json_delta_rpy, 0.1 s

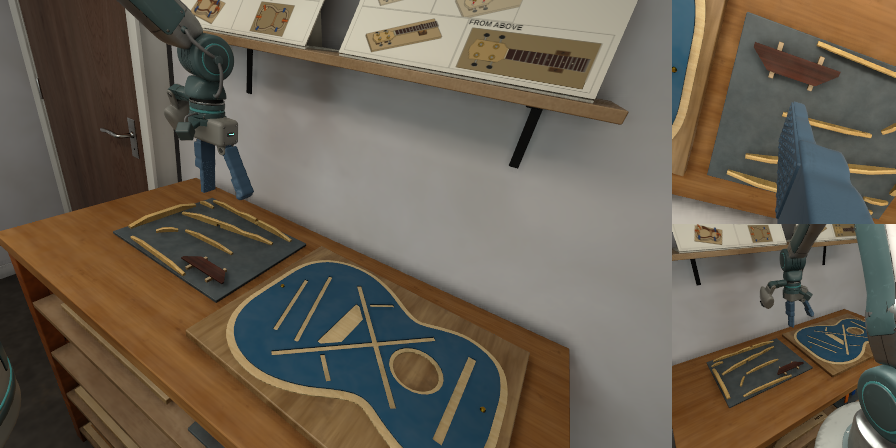R 534 -136 239, 0 0 -100, 0 100 0, 90. Base. Camera 74 -671 548, 79 39 -47, 51 -85 14

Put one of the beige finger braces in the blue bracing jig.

{"arm": {"position": {"x": 0.2, "y": 0.5, "z": -9.6}}}
